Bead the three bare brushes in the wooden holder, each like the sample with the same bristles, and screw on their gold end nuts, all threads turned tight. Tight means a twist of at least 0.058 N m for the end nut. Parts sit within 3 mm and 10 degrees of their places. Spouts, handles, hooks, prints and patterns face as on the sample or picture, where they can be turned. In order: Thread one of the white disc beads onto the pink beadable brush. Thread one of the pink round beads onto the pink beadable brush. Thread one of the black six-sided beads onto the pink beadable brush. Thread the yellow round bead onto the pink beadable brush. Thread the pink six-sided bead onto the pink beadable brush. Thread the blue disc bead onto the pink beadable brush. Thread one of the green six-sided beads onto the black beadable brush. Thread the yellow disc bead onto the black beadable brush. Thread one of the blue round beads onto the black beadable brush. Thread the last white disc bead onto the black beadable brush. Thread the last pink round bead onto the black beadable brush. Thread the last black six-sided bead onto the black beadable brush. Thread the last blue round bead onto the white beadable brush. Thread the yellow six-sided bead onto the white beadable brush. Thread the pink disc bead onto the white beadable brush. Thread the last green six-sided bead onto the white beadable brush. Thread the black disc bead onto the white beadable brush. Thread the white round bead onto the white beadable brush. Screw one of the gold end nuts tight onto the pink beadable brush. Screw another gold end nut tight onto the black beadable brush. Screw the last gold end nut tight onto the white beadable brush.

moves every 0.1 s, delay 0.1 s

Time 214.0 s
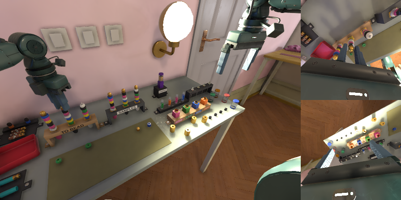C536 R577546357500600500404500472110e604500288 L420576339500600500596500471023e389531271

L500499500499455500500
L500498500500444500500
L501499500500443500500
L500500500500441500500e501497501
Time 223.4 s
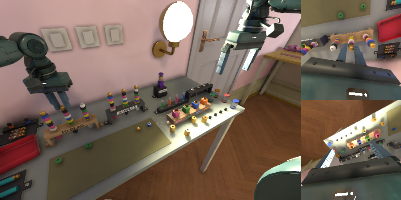C536 R577547357500600500404500472110e604500288 L420576339500600500405500468023e390525271

L500500500500441500500
L500500500500442499500e501494499
L500500500500441499500
L500499501500442500500
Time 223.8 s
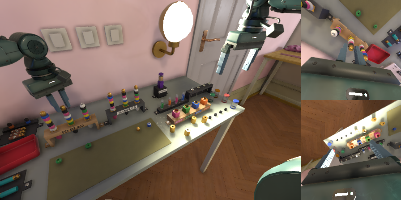C536 R577547357500600500404500472110e605500288 L420576339500600500451500413023e390523270

L500500500500441500500
L500500500500441499500e501494499
L500500500500442499500
L500500500500445499500
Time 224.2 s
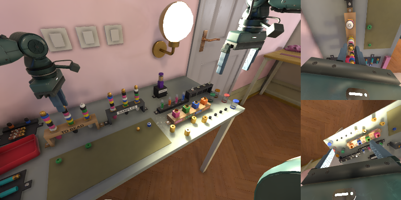C536 R577546357500600500404500472110e605500288 L420576339500600500541500409023e391521270

L500500500500464500500
hold
L500500500500498500500
hold
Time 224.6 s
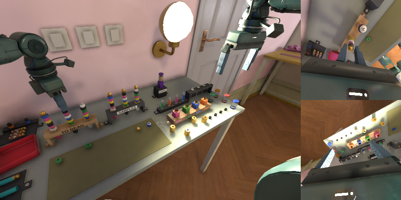C536 R577547357500600500404500472110e605500288 L420576339500600500575501434023e391520270

hold
hold
L500500500500500500477
hold
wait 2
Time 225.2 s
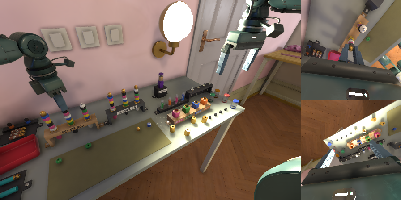C536 R577547357500600500404500472110e605500288 L420576339500600500575500434016e391520270

hold
hold
L500500500500523500500e500500500
L500501500500546501500
L500501500500557501500
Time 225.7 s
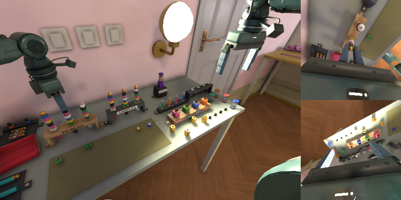C536 R577547357500600500404500472110e605500288 L420576339500600500559500419015e391520270

L499501500500559500500e499505501
L499502500500559500500
L499502501501558501500
L500502501501558501500e499504501
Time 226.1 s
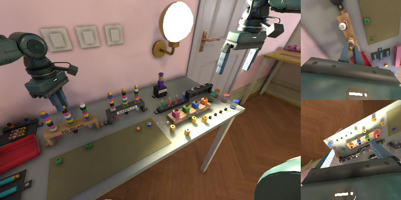C536 R577546357500600500404500472110e604500288 L420576339500600500471500404016e390523270

L500502500500559501500
L500502500500559500500
L500502500500558500500e499505500
L500502500500558501500
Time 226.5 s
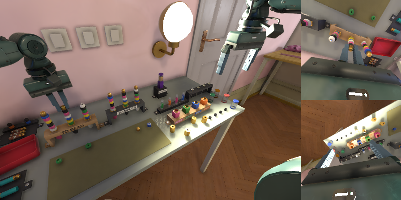C536 R577547357500600500404500472110e605500288 L420576339501600500409501458015e389525271

L500502500500558501500
L500502500500559501500e500503501
L500502500500559500500
L500502500500558501500
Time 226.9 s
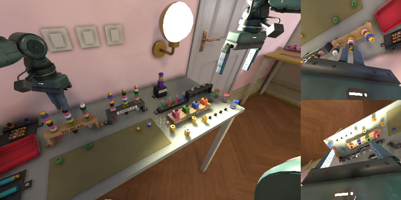C536 R577547357500600500404500472110e604500288 L420576339500600500404500529015e389526271

L500502501500558501500e500503500
L500502501500559501500
L500502501500559500500
L500502500501559500500e499502500
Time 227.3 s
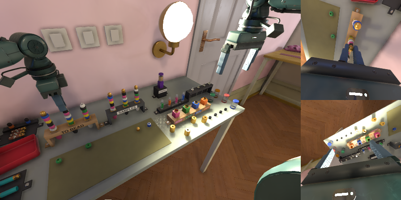C536 R577547357500600500404500472110e604500288 L420576339500600499458501591015e389527271

L500502500501558500500
L501502500501558501500
L501502500500559501500
L501502500500559500500e500501500
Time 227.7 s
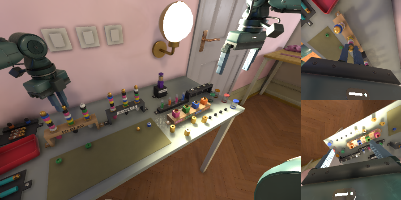C536 R577547357500600500404500472110e604500288 L420576339500600500548500588016e389529271

L500502500500559500500
L500501500500559500500
L500501500500560500500
L500501500501559500500e499502500
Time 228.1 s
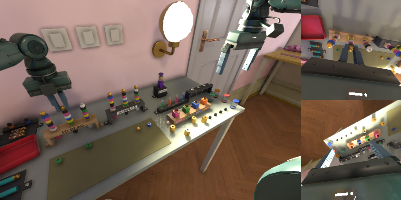C536 R577547357500600500404500472110e604500288 L420576339500600499594500534016e389530272

L500501500501555500500
L500501500500536500500
L500501500500515500500
hold
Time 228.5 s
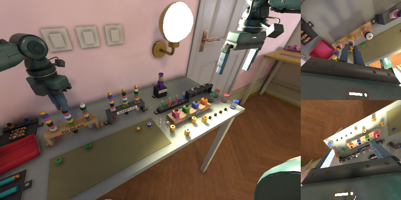C536 R577547357500600500404500472110e605500288 L420576339500600500596500472016e389531272

hold
L500501500500500500510
L500501500500500500507
hold
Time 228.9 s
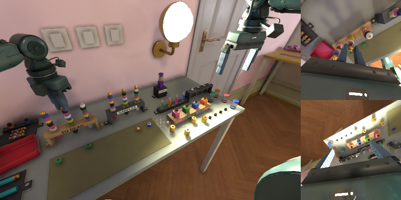C536 R577547357500600500404500472110e605500288 L420576339500600500596500471024e389531271

hold
L500499500500496500500
L500499501500477500500
L500499501500456500500e501496500
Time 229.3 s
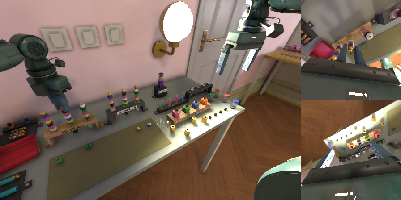C536 R577547357500600500404500472110e605500288 L420576339500600500599500484023e389531272

L500499500500444500500
L500499500500442500500
L500499500499442499500e501496500
L500500500499442499500
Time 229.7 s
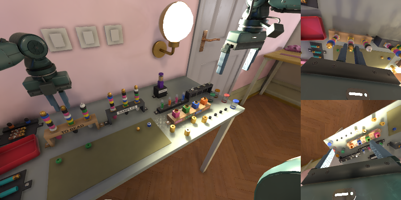C536 R577547357500600500404500472110e605500288 L420576339500600500586500552023e389530271

L500499500500442500500
L501500500500442500500
L500500500500442500500e500496499
L500500500499442500500
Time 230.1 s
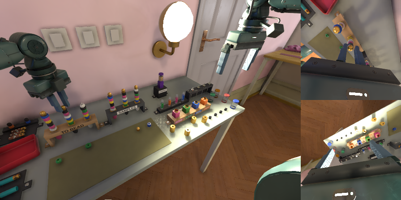C536 R577546357500600500404500472110e605500288 L420576339500600500520500598023e389529271

L500499500500442500500
L500500500500445499500e500496499
L500500500500464499500
L500500500
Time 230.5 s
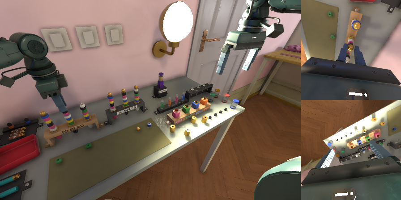C536 R577547357500600500404500472110e605500288 L420576339500600500445500583023e389528271

L500500500500498500500
hold
L500500500500500500478
hold
hold
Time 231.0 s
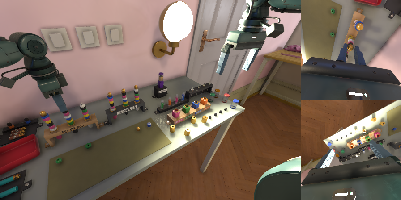C536 R577546357500600500404500472110e605500288 L420576339500600500441500580022e389527271

hold
hold
hold
L500501500500523500500
L500501500500546500500
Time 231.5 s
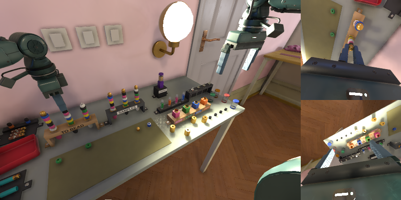C536 R577546357500600500404500472110e605500288 L420576339500600500443500582016e389527271

L500501500500557501500e500502500
L500502500501558501500
L500502500501559500500
L499502500500559500500e499504500
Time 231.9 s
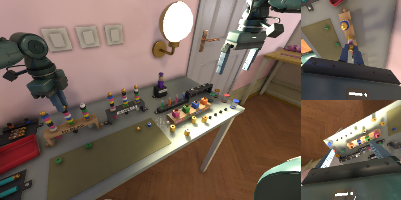C536 R577546357500600500404500472110e604500288 L420576339500600500509500600016e389528271

L499502501500559501500
L500502501501559501500
L500501500501558500500e499502500
L500501500500559500500
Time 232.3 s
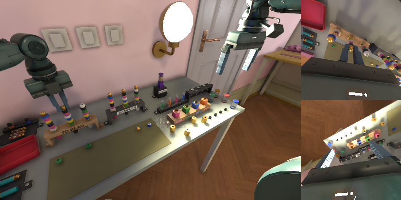C536 R577547357500600500404500472110e605500288 L420576339500600500585500552016e389530272

L500501500500559500500
L500501500500555500500e500501500
L500501500500536500500
hold
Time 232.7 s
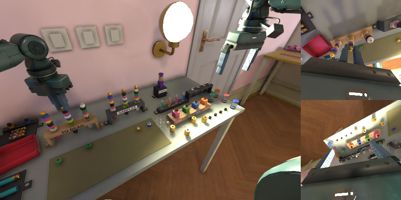C536 R577547357500600500404500472110e605500288 L420576339500600500599500484016e389531272

L500501500500503500500
hold
hold
L500501500500500500512
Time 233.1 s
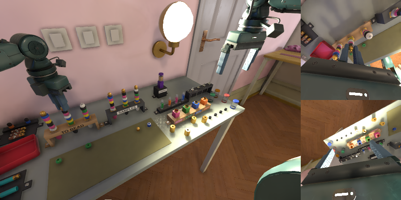C536 R577547357500600500404500472110e605500288 L420576339500600500596500471016e389531272

hold
hold
hold
L500499500500496500500
